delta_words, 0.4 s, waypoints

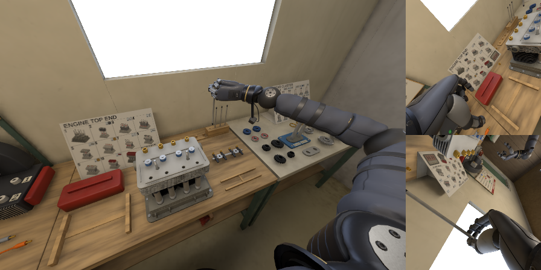R 52 205 574, -39 0 92, -92 0 -39, 3, tips 15 37 125, 24 55 126, 6 55 126, -10 43 56, -22 42 51. L -506 274 154, 0 100 -1, -3 -1 -100, 43, tips 15 -7 125, 15 -87 126, 6 -43 74, -10 -40 66, -22 -39 60. Base. Head -23 39. Camera 625, 0 63 78, 100 0 0

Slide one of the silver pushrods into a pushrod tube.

R left 4 up 51 near 141 ccw 16 close 3t501515495i498492497m500492496r500500500l500500500 L right 0 close 1t500500500i500500500m500500499r500501499l500500500 B500500500 E501500
